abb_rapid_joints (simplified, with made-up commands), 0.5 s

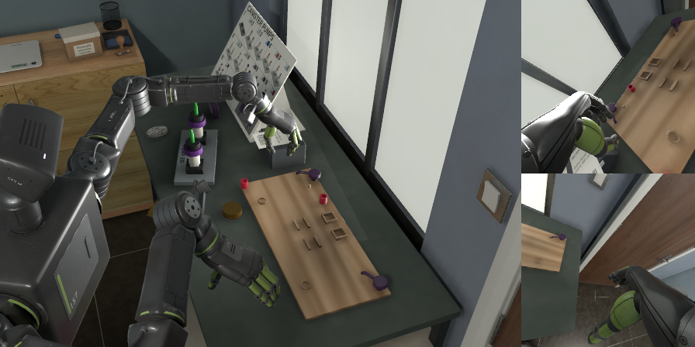R joints 107 19 -76 111 -106 103 -93, 427 -2 280, 0 0 -100, 100 0 0, 96, tips 15 -12 123, 21 106 124, 4 106 125, -13 107 122, -28 104 102. L joints 68 93 -67 81 96 -55 -9, 428 615 128, -1 0 -100, -100 -8 1, 31, tips 15 -24 124, 21 -70 125, 4 -71 125, -13 -71 122, -28 -73 109. Torso joints 417. Base. Camera 565 -705 1183, -11 75 -65, 99 15 0
T_ROB_R: MoveAbsJ [106.9,19.1,-76.0,110.6,-105.7,103.0,-92.6], v10, fine, tool0;
T_ROB_R: g_MoveTo 96.0;
T_ROB_R: Set_thumb [14.9,-12.0,123.1];
T_ROB_R: Set_index [21.1,105.6,124.2];
T_ROB_R: Set_middle [3.9,106.3,125.3];
T_ROB_R: Set_ring [-12.5,106.7,121.6];
T_ROB_R: Set_little [-28.2,104.4,102.2];
T_ROB_L: MoveAbsJ [67.9,93.4,-67.4,80.9,96.3,-54.8,-9.0], v10, fine, tool0;
T_ROB_L: g_MoveTo 31.5;
T_ROB_L: Set_thumb [15.2,-23.8,123.9];
T_ROB_L: Set_index [20.9,-70.0,125.0];
T_ROB_L: Set_middle [3.6,-70.5,124.9];
T_ROB_L: Set_ring [-12.8,-71.3,121.5];
T_ROB_L: Set_little [-28.1,-73.0,109.4];
Set_torso [417.0];
Set_base [0.0,0.0,0.0];

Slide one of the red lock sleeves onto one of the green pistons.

T_ROB_R: MoveAbsJ [106.9,19.1,-76.0,110.7,-105.6,103.0,-92.5], v10, fine, tool0;
T_ROB_L: MoveAbsJ [67.2,75.8,-66.1,71.4,87.3,-53.1,-5.3], v300, fine, tool0;
T_ROB_L: g_MoveTo 31.8;
T_ROB_L: Set_thumb [15.3,-23.4,124.0];
T_ROB_L: Set_index [20.8,-70.1,124.9];
T_ROB_L: Set_middle [3.6,-69.7,124.9];
T_ROB_L: Set_ring [-12.8,-71.3,121.6];
T_ROB_L: Set_little [-28.0,-72.8,109.4];
Set_base [-0.1,-0.1,0.0];
